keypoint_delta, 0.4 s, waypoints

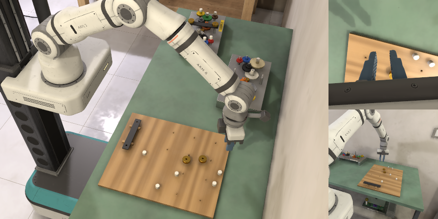R 206 971 685, 0 100 1, 5 1 -100, 22. Base. Camera 1893, 0 76 65, 100 0 0

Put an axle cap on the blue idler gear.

R471523427500501499500501499
